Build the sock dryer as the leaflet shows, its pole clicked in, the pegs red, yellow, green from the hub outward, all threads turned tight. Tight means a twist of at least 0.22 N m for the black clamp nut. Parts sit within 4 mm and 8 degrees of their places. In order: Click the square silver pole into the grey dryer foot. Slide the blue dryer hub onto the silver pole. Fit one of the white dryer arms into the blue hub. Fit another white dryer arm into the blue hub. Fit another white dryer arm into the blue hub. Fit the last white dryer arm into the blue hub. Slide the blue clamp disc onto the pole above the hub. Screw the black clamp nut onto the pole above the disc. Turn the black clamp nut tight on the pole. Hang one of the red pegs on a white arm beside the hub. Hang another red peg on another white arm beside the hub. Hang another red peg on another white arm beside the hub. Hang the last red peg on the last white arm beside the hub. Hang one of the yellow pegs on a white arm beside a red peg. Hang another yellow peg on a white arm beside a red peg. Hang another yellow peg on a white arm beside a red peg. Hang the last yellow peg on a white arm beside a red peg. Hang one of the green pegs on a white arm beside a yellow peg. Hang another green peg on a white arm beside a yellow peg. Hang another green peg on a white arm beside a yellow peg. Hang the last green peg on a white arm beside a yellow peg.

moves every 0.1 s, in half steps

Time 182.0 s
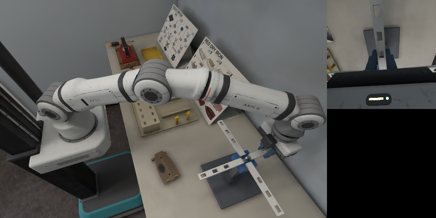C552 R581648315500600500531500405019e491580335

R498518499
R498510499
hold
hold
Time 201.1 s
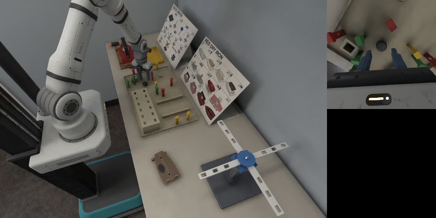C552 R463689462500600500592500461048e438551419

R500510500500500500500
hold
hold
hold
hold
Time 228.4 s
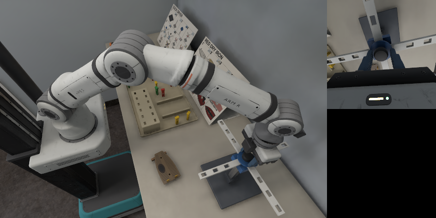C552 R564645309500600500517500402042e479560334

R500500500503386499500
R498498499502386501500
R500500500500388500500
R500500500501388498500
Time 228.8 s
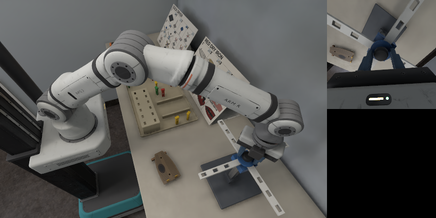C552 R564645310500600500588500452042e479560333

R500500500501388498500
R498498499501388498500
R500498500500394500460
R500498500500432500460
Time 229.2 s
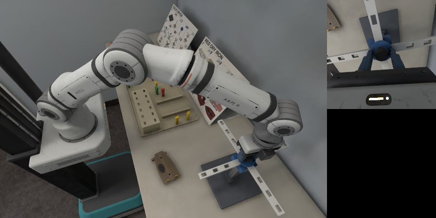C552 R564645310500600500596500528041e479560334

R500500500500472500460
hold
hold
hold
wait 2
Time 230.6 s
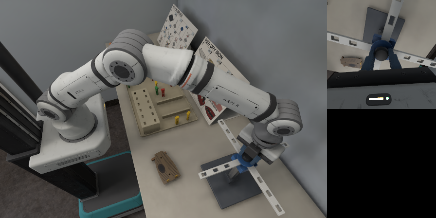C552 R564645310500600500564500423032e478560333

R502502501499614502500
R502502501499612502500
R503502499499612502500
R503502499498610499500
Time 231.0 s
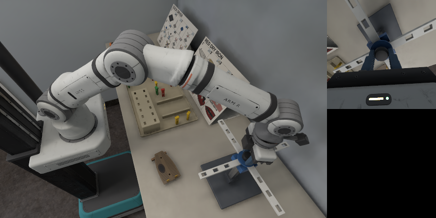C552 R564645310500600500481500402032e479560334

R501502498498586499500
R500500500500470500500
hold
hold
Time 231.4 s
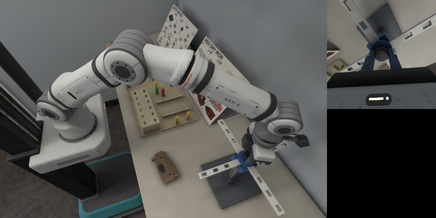C552 R564645310500600500483500401032e479560334

hold
hold
R500500500502498501511
hold
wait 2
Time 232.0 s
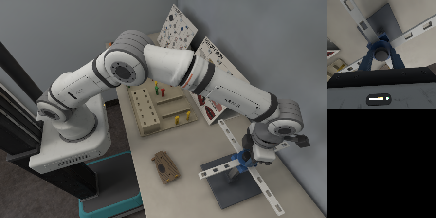C552 R564645310500600500484500401043e479560333

hold
hold
R500482500
R499462502
R495436509
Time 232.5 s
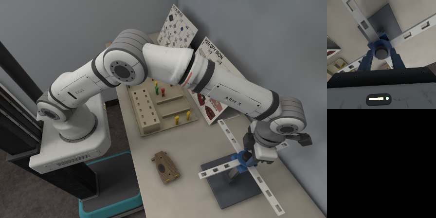C552 R565643310500600501485501401043e478559334

R483428524500498500485
R467446554500494500500
R448478584500490500500
R437510603500488500500
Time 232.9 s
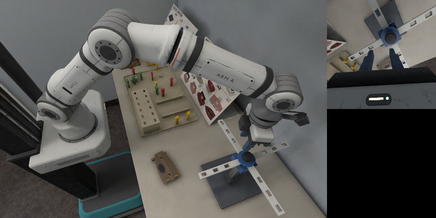C552 R558631320500600500488500401034e471550339

R432528608499490502500
R432540608499490502500
R434540606500488500500
R432540608502488501500
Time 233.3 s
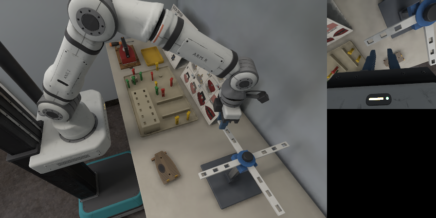C552 R546638342500600500496500400028e462540350

R432538608502488501500
R432540608502490501500
R434540606500490500500
R432540606500488500500
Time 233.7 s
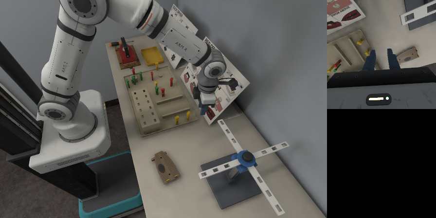C552 R532647365500600500504500400028e456536359

R432538606502488501500
R432540608502488501500
R434540608502490501500
R433540608500490500500
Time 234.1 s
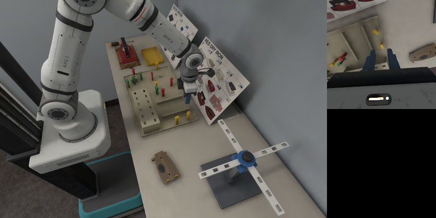C552 R519655387500600500512500401028e452534369

R434538606500488500500
R432538606501488503500
R434540606501488503500
R434542606502488501500
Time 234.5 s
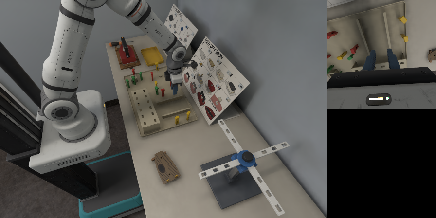C552 R507662407499600500519500402028e450536381

R434542606500488500500
R436544601502490501500
R446548589502492501500
R462546561502494501500
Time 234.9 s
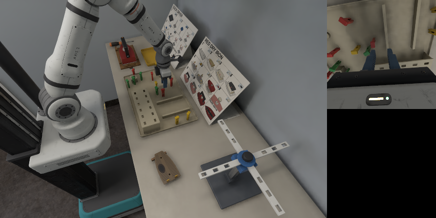C552 R493673430499600500528500404028e449541395

R480538533
R494522513
R499508504
hold
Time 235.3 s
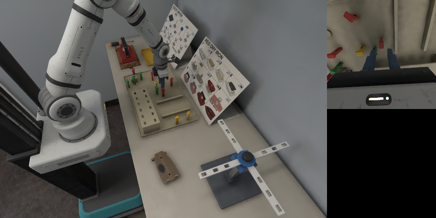C552 R491678435499600500529500404028e450544399

hold
hold
hold
R502510501
R506522502498502499500
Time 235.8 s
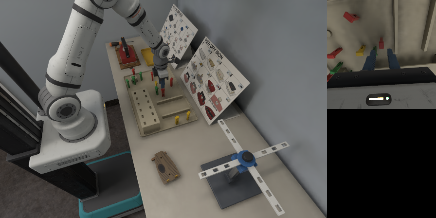C552 R491679435499600500529501404028e451544399

R508538503498504499500
R506548502
R502542501501502498500
R500528500
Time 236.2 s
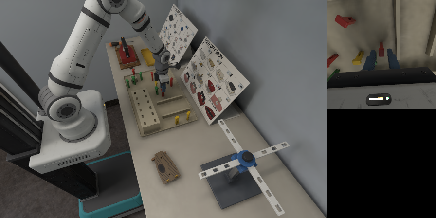C552 R492687435500600500527500404028e455550403

R498512499
hold
hold
R500500500500500500472
hold
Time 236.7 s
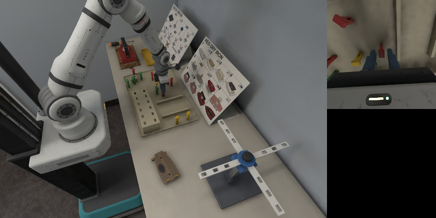C552 R492689435500600500527500404024e456551404

hold
hold
R500498500
hold
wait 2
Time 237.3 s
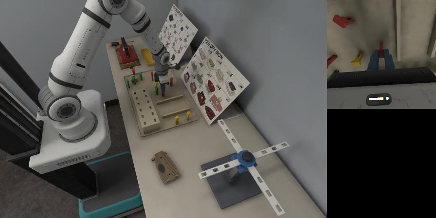C552 R492688435500600500527500404013e455551404

R501482498
R503464491
R517444462
R531438428
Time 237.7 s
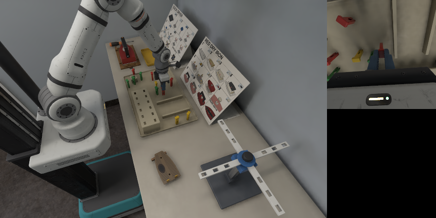C552 R493682433500600500527500404013e453546399

R544438403
R548446390499498502500
R551450386
R552450385
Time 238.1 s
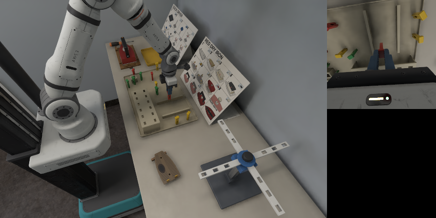C552 R503670411500600501528501404013e453538384

R552450385
R552450385498498499500
R553450383
R553450383
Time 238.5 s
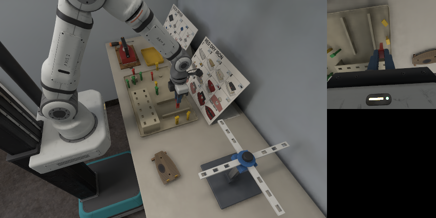C552 R512660387500600500529500404013e451534370

R553450383500498500500
R552452385
R554450385
R554450385498498499500
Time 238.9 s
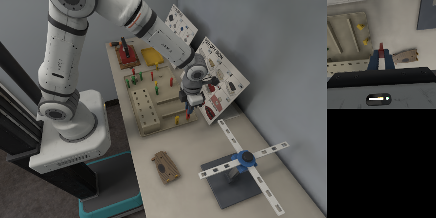C552 R521651366500600501529501404013e451533358

R555450383
R553452383
R553450383
R552450385498498499500
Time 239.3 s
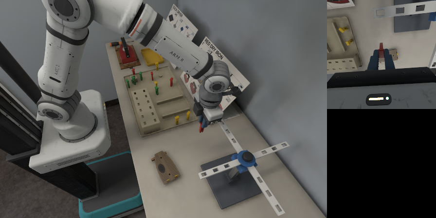C552 R533640339500600500530501405013e453534349

R554450385
R554452385
R551460388
R546470397501498498500
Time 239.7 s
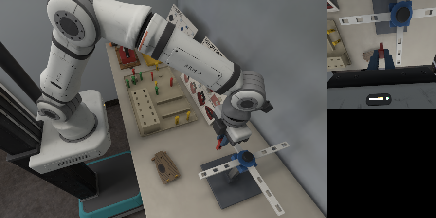C552 R543630315500600500531500405013e459539339

R534490425
R519508456
R508512484
hold
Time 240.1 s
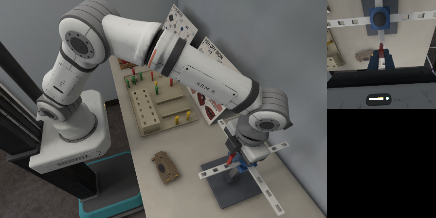C552 R547630304500600500532500405013e463544333

hold
R500500500
R500502500
R498510499
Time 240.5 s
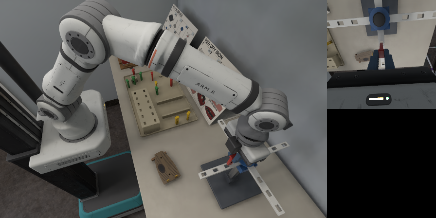C552 R547630304500600500532500405013e463544333

R494518498499502502500
R496530499
R498540499
R500552500
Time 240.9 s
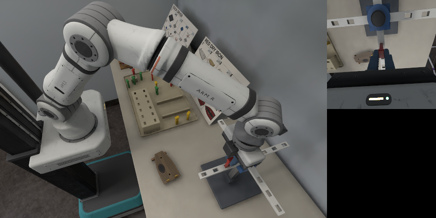C552 R547637304499600500531500405013e465546333

R500558500
R498550499
R498536499
R500516500
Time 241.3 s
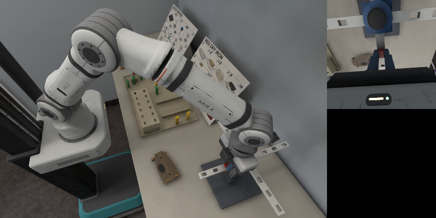C552 R547646304499600500531500405013e467548332

R500506500
hold
hold
R500498500500500500510
R500498500500500500509
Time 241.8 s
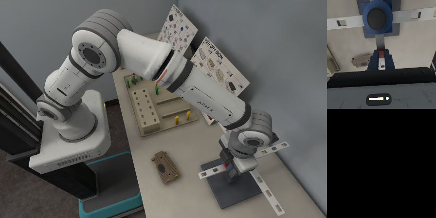C552 R547646304500600500531500405013e468549332

hold
hold
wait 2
R500482500
R499462504
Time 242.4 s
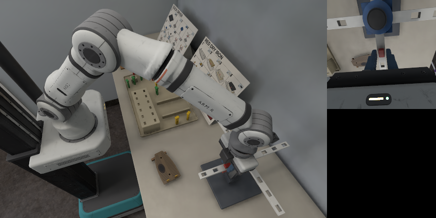C552 R547646304500600500531500405022e467548332

R492450525500496500500
R484456554500492500506
R474480588500488500500
R467506616500484500500
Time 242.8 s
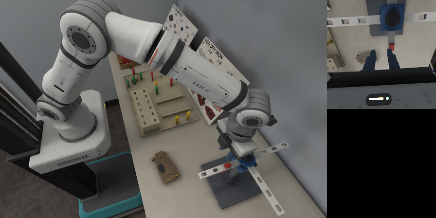C552 R544637314500600500536500407028e462542337

R462526629500482500500
R462530631500482500500
R461532628500482500500
R461532628502482501500
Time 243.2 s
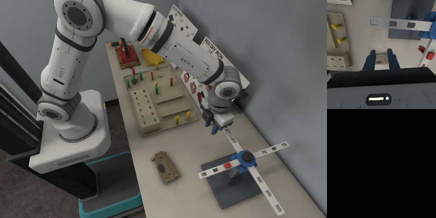C552 R537643340500600499547499412028e458537349

R462534629502482501500
R462532629502484501500
R462532629500484500500
R461532628500482500500
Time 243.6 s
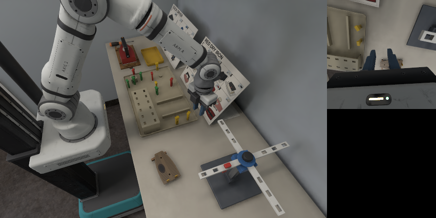C552 R531649364500600499556500417028e456536361

R462534629502482501500
R462534629502482501500
R462532629502482501500
R461532628502482501500
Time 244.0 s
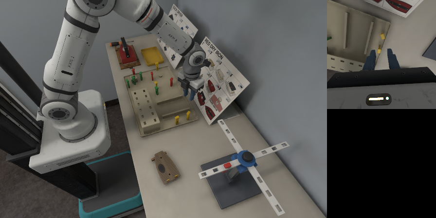C552 R523657394500600499568500427028e456538373

R462532629502482501500
R462534629500482500500
R464534629500482500500
R464534629502482501500
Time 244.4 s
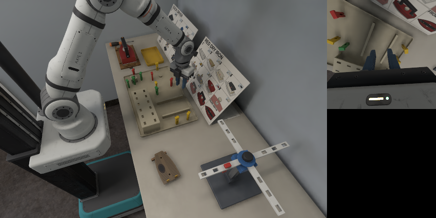C552 R516664420500600499577499436028e457542387

R462532629502482501500
R463534627502482501500
R464538623503484499500
R469544610503486499500
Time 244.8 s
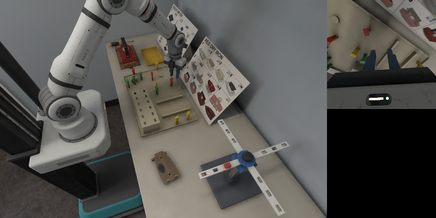C552 R509671447500600499584500446028e456550403

R478542577502490501500
R490536543500494500500
R497522516
hold
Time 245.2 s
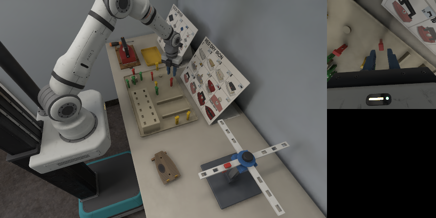C552 R506678458500600499587499450028e457557411

R500500500502500501500
hold
hold
R501520498500498500500
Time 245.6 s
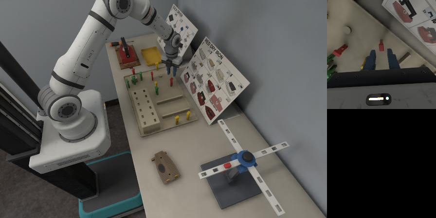C552 R506679458500600500587500450028e457557410

R499542497
R499550497
R500542500
R500522500
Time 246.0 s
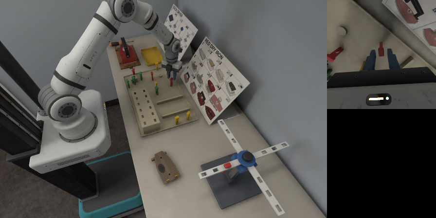C552 R506687458500600500587500451028e459562413

hold
R500500500
R498500499500500500472
hold
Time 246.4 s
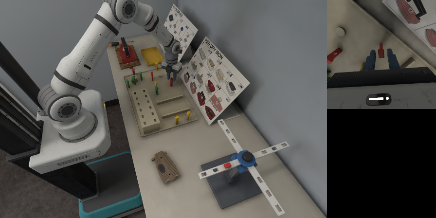C552 R506689458500600500587500451025e460563413

hold
hold
hold
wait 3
R502484494
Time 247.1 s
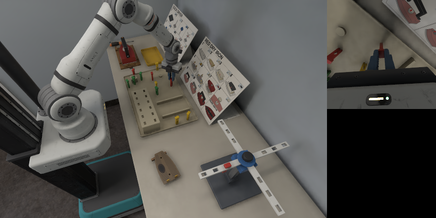C552 R506688458500600500587500451013e460563413

R508470484500498500500
R519452456500492500500
R532444424500488500500
R540436402500486500500
